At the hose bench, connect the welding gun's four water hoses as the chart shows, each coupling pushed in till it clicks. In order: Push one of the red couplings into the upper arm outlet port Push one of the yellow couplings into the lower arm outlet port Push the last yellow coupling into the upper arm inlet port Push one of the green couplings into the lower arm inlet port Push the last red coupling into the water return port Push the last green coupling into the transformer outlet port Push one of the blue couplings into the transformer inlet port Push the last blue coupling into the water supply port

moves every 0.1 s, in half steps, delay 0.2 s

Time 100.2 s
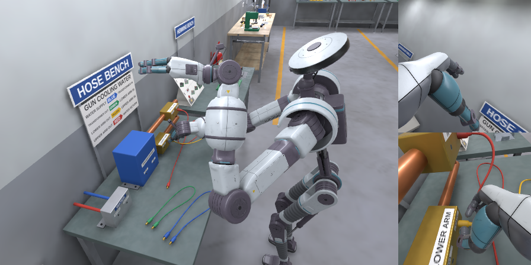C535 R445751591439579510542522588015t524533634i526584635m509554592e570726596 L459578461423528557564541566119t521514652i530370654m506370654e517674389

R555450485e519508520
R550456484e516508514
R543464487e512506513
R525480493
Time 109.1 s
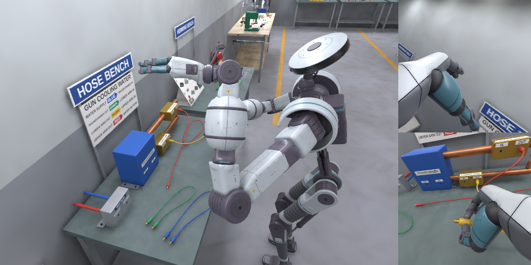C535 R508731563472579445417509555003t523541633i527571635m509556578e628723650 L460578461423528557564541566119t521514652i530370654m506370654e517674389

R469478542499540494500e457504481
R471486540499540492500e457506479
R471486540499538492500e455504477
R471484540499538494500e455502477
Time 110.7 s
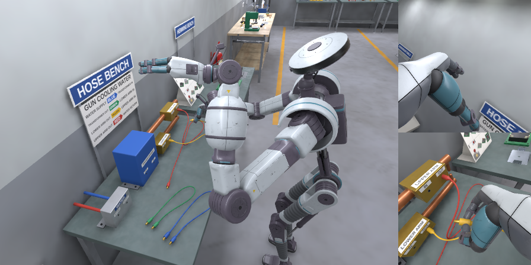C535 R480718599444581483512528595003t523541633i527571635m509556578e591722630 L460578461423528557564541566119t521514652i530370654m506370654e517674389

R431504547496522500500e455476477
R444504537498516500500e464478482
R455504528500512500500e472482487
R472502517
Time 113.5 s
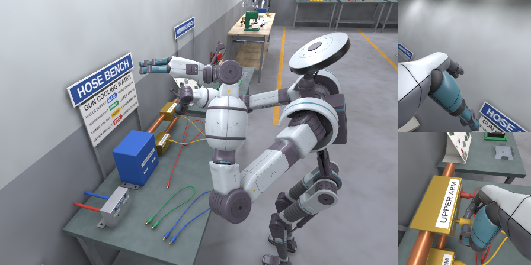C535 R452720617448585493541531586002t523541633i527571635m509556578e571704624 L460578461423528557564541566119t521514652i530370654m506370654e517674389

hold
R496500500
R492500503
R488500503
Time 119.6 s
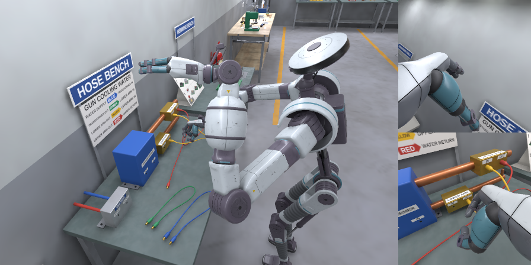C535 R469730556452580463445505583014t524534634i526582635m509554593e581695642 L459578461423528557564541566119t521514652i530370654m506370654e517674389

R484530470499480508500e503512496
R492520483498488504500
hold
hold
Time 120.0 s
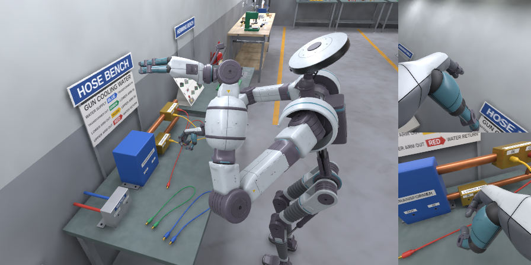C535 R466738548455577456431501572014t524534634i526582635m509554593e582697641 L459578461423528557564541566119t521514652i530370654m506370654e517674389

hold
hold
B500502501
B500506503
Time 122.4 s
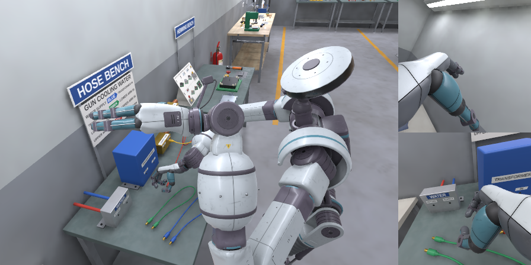C535 R437738460464577447418501557014t524534634i526582635m509554593e533697573 L447578373414528542550541576119t521514652i530370654m506370654e517674313

B500512506
B501507503
hold
hold
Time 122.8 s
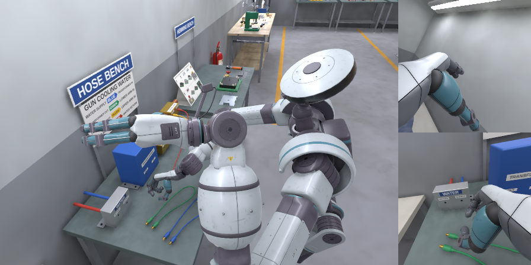C535 R435738451465577447417501556014t524534634i526582635m509554593e530697566 L447578364413528540549541577119t521513652i530370654m506370654e518674306

hold
hold
hold
hold
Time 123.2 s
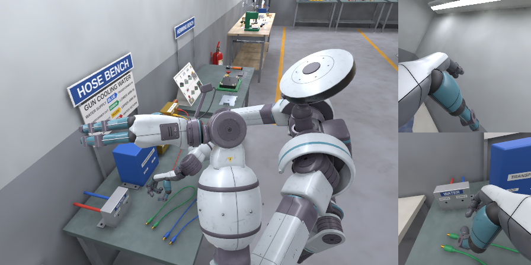C535 R435738452465577447417501556014t524534634i526582635m509554593e530697567 L446578366413529540549541577119t521514652i530370654m506370654e518674306

hold
hold
hold
hold
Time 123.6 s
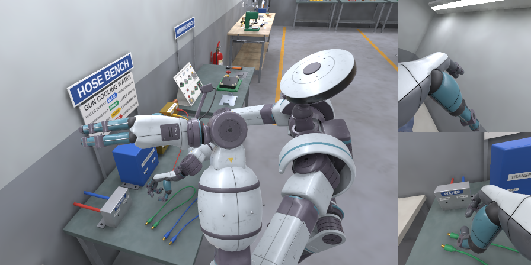C535 R435738451465577447417501556014t524534634i526582635m509554593e530697567 L447578365413528540549541577119t521514652i530370654m506370654e518674306

R500504498
R498524496500502500500
R497546494500504500500
R495564490500504500500e504534480
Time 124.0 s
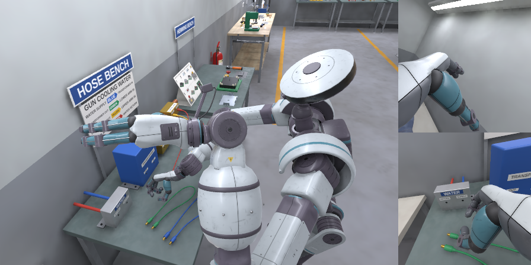C535 R435739451465577447417501556014t524534634i526582635m509554593e530698566 L447578365413528540549541577119t521514652i530370654m506370654e518674306

R495568490500504502500e504534476
R495562492500504502500e506532478
R497548492500504502500e506528480
R499528494
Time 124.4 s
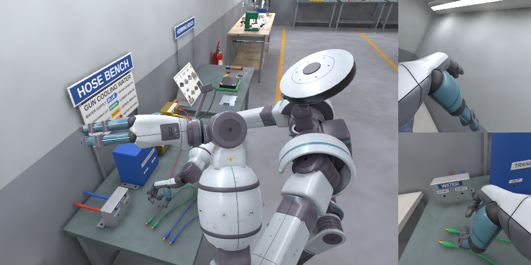C535 R434752449463577448419500558014t524534634i526582635m509554593e531705562 L446578365413529540549541577119t521514652i530370654m506370654e518674306

R502510498500502500500
hold
R500500502
hold
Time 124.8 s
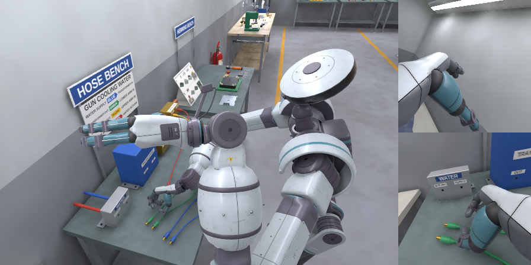C535 R433757448462577448420500560014t524534634i526582635m509554593e531708560 L447578365413528540549541577119t521514652i530370654m506370654e518674306

hold
R489518493500496500500
R481534486500494500500
R481542484500496498500e494510479
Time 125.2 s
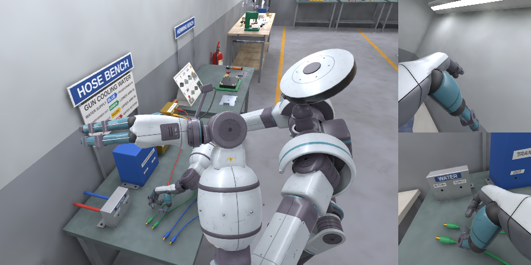C535 R433757448462577448420500560014t524534634i526582635m509554593e531708559 L447578365413528540549541577119t521514652i530370654m506370654e518674306

R485534485e492508481
R487520483
R488510479
R482500474
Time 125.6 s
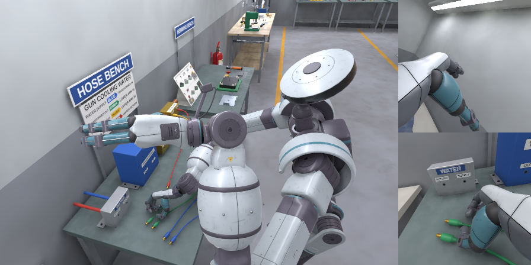C535 R429766445464577447418501557014t524534634i526582635m509554593e530710555 L446578365413529540549541577119t521514652i530370654m506370654e518674306

R482502472
R484506479e488500477
R489510483e492500481
R493508491t500500499
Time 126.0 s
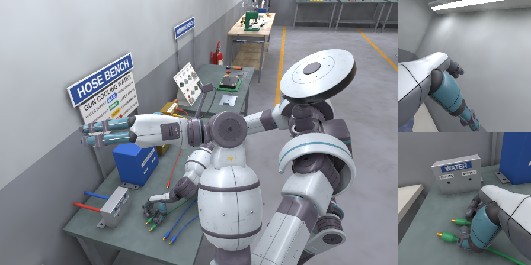C535 R426766440464577447418501557014t524534634i526582635m509554593e527711549 L447578365413528540549541577119t521514652i530370654m506370654e518674306

hold
hold
Rt501500500
hold
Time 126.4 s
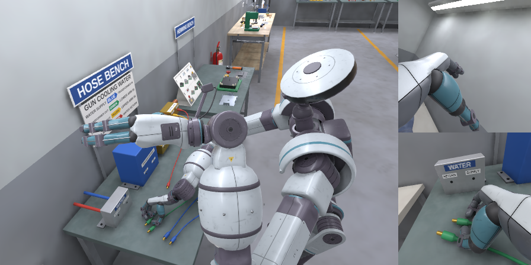C535 R425767439464577447418501557014t524534633i526582635m509554593e526711548 L447578365413528540549541577119t521514652i530370654m506370654e518674306

R498500496500500502500
R498488496m499500500
R497484494t500499501
R495488492
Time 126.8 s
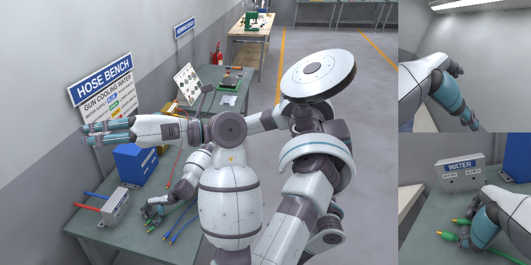C535 R425766438464577447418501557014t524534633i526582635m509554593e526711548 L447578365413528540549541577119t521514652i530370654m506370654e518674306

R497500494
R498512498m501500500
R500516500t500503500i500498501
R500512500t499505500i500496501e498500500
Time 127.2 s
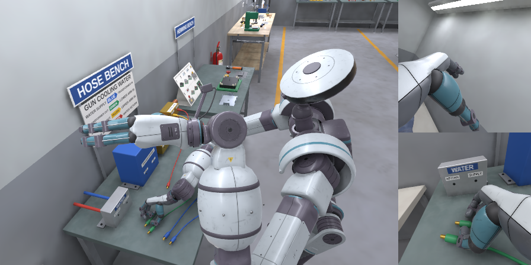C535 R424765437464577447418501557014t524534633i526582635m508554593e526711547 L447578365413528540549541577119t521514652i530370654m506370654e518674306

Ri500495500
Ri501495500
Rt500502500i501495500
Ri501495500
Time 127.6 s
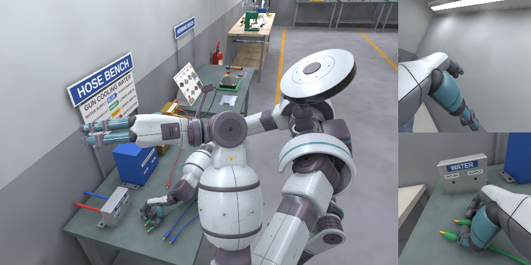C535 R424766437464577447418501557008t525538633i526578635m509554593e526711547 L447578365413528540549541577119t521514652i530370654m506370654e518674306

Rt500502500i501495500
Rt500504500i499500500
Rt500503499i500497499m500500499
Rt500506498i501493497m500500496
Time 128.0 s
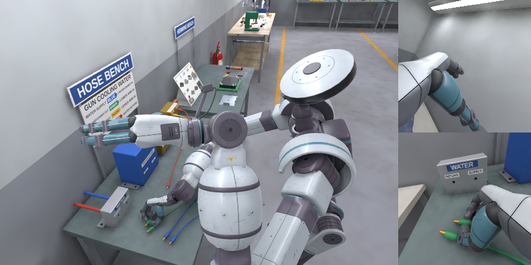C535 R424766437464577447418501557005t525539634i527573636m509554593e526711547 L447578365413528540549541577119t521514652i530370654m506370654e518674306

Rt500508496i502490495
Rm500500496
Rt500509496m500500496
R498496502m500500496
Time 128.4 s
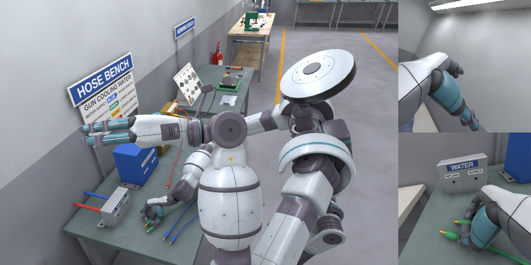C535 R424766437464577447418501557003t525540633i527571635m509554589e526711547 L447578365413528540549541577119t521514652i530370654m506370654e518674306

R498478502m500500496
R498458502
R500444500t501506498i501494498m500500496e489472509
R500452500t500504499i500496499e487472509
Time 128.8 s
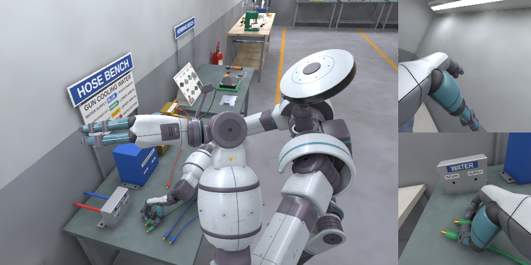C535 R424764437464577447418501557003t524540633i527571635m509555584e525710548 L446578365413528540549541577119t521514652i530370654m506370654e518674306

R500474500m500500497e494484503
Rm500501498
hold
hold
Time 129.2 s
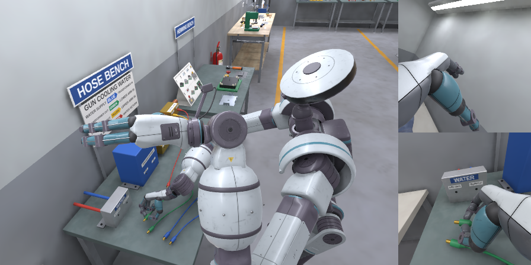C535 R424756437464577447418501557003t524540633i527572636m509555580e524706549 L447578365413528540549541577119t521514652i530370654m506370654e518674306

hold
hold
R529488511500506498500t501505498i501494497m500500501
R560476523500512498500t501508497i501492496
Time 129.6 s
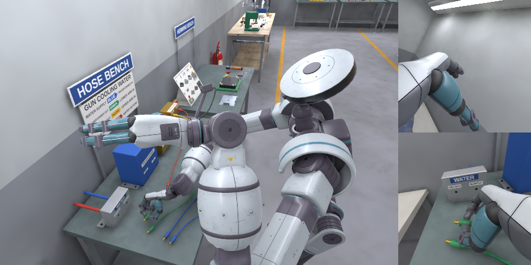C535 R424756437464577447418501557004t524540633i527572636m509556580e524706549 L447578365413528540549541577119t521514652i530370654m506370654e518674306

R581468535498516498500t501511495i502489494e527506540
R591464540498520496500t502513494i503487493m500500499e526504542
R595462544498522496500t502515493i503486492e529506541
R592466546499522494500t502517492i503484491e529508537
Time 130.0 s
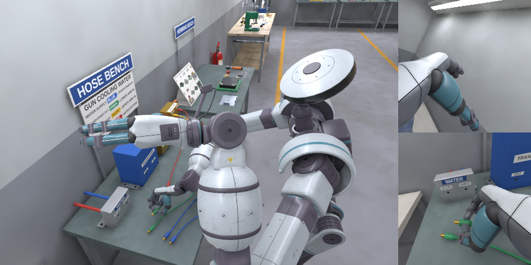C535 R439749444459577451425503566003t524540633i527571636m509556580e529707556 L447578365413528540549541577119t521514652i530370654m506370654e518674306

R586468556497524494500t503520490i503482489m500500499e531508539
R579472567497526494500t503521489i503480488e535508539
R567478580497530494500e539508541
R557480589497532494500e540504544
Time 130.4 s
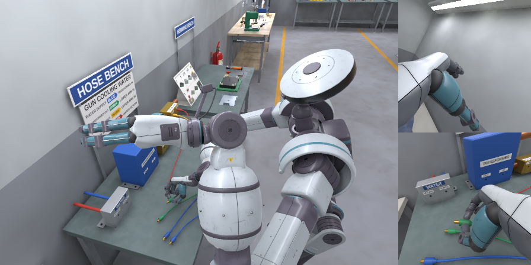C535 R457742456454577456438507578003t524540633i527571636m509556579e536709565 L446578365413528540549541577119t521514652i530370654m506370654e518674306

R546488596497532494500e544504546
R537490602497532494500e546502546
R531492605497534494500e548500546
R529492605496534496500e550498546
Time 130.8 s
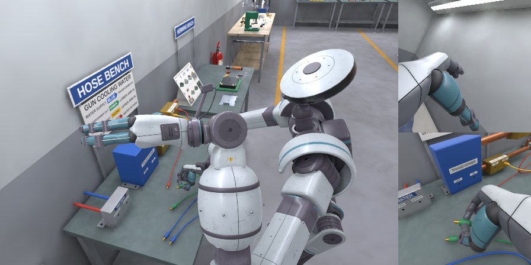C535 R468739479447577466460512591003t524540633i527571636m509556579e546710575 L447578365413528540549541577119t521514652i530370654m506370654e518674306

R531494605494534495500e552496547
R531494605494534495500e552494547
R525494605494534495500e552492545
R517496606494534497500e553490541
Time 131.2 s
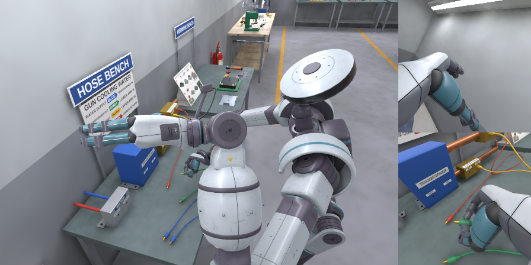C535 R474737498442578475480517597003t524540633i527571636m509556579e557709585 L447578365413528540549541577119t521514652i530370654m506370654e518674306

R501498606496532498500e549486536
R487504605496532498500e539486532
R467506602496530498500e526486522
R452512594494526497500e515490515
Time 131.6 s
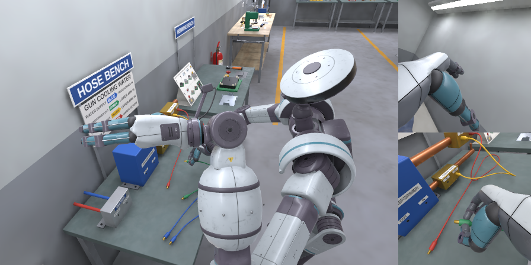C535 R474737521439578485503521598003t524540633i527571636m509556579e568707594 L447577365413528540549541577119t521514652i530370654m506370654e518674306

R438512589496524500500e503490508
R435518583496522500500e496496502
R437524581498520500500e494498497
R439532581498518502500e494500497
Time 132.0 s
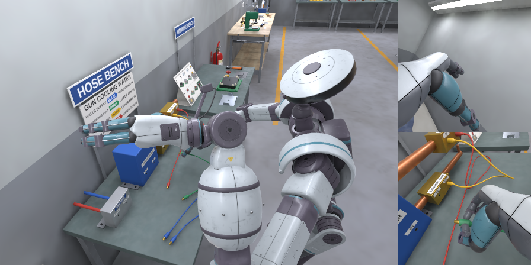C535 R461741543438578494523525594003t525540633i527571636m509556579e569705596 L447578365413528540549541577119t521514652i530370654m506370654e518674306

R445538580498518502500e496502498
R453542576498516502500e498504496
R462540569498512502500e500504496
R469538558500510502500e500506498
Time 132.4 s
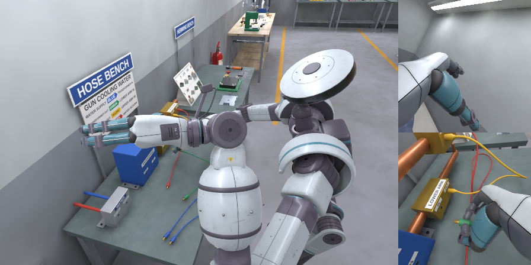C535 R451748558437578500533527590003t525540633i527571636m509556579e568705595 L447578365413528540549541577119t521514652i530370654m506370654e518674306

R478532544500508502500
R483524533
R490512519500502500500
R499506506500502500500
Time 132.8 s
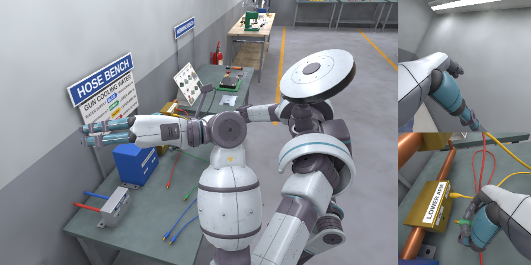C535 R445755569437577502538528588003t525540633i527571636m509556579e568706594 L446578365413528540549541577119t521514652i530370654m506370654e518674306

hold
hold
hold
R490498503498498496500
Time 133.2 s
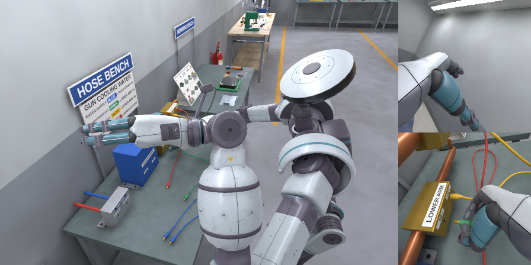C535 R445755569437577503539528588003t525540633i527571636m509556579e568707594 L447578365413528540549541577119t521514652i530370654m506370654e518674306

R479498506497494490500
R475496508495494490500
R479496506495494490500
hold
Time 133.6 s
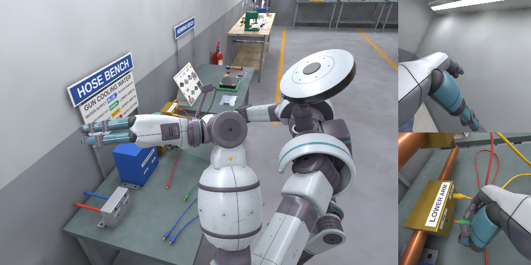C535 R442755570442581499537528588003t525540633i527571636m509556579e565705593 L446578365413528540549541577119t521514652i530370654m506370654e518674306

R496498502
hold
R500498500
hold
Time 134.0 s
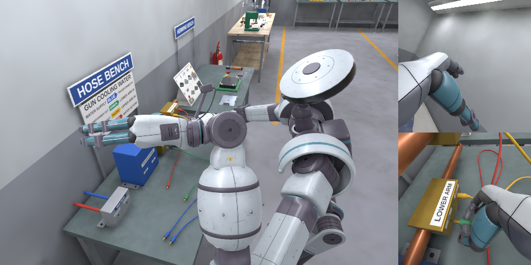C535 R441755571443582497537528589003t525540633i527571636m509556579e564705593 L447578365413528540549541577119t521514652i530370654m506370654e518674306

hold
R496500502
R492500505
R490500505
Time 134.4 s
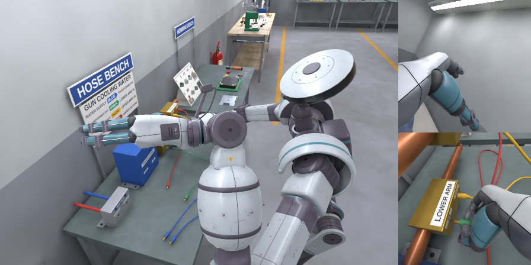C535 R441755571443582498537528589003t525540633i527571636m509556579e564705593 L447578365413528540549541577119t521514652i530370654m506370654e518674306

R490500503
R490500503e492492497
R490500503
hold
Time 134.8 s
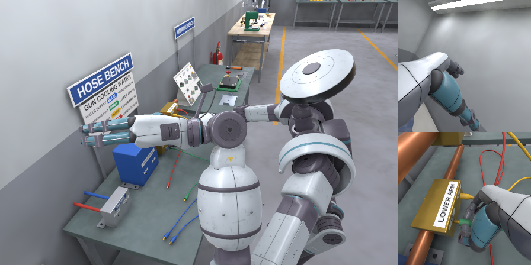C535 R438755572443582498537528589003t524540633i527571636m509556579e562704592 L447578365413528540549541577119t521514652i530370654m506370654e518674306

hold
hold
hold
R496500502
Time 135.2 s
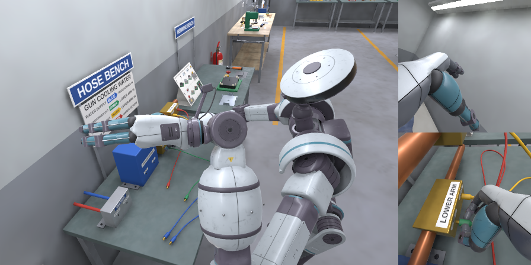C535 R438755572443582498537528589003t524540633i527571636m509556579e562704592 L447578365413528540549541577119t521514652i530370654m506370654e518674306

R492500501
R490500503
R488500503
R488500503
R486500503
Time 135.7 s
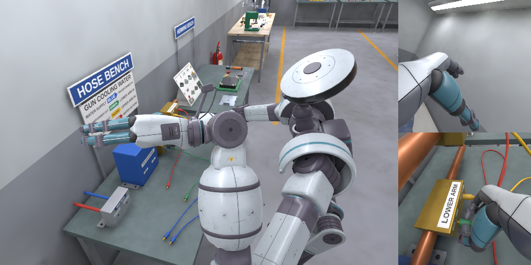C535 R437755572443582497537528589003t524541633i527571636m509556579e561704591 L447578365413528540549541577119t521514652i530370654m506370654e518674306

R484500505
R484502505
R482502504
R482502504
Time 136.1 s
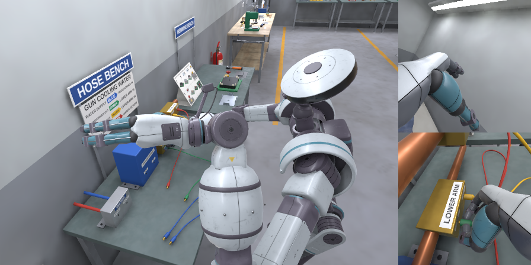C535 R436755573443582498537528589002t522541633i527571636m509556579e560704591 L447577365413528540549541577119t521514652i530370654m506370654e518674306

R484502503
hold
hold
hold
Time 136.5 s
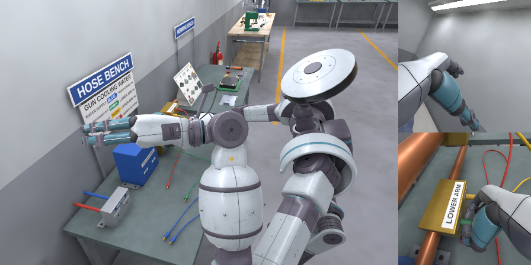C535 R435755573443582498537528589002t522541633i527572636m509556579e560704590 L447577365413528540549541577119t521514652i530370654m506370654e518674306

R490502503
R492502501
R494500501
R496500500
R498500500
R500500500
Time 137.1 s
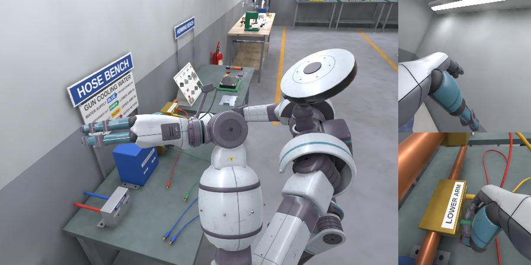C535 R435755573443582498537528589002t522541633i527571636m509556579e560704590 L447578365413528540549541577119t521514652i530370654m506370654e518674306

R502500498
hold
hold
R500500500
Rt503516493i503485491
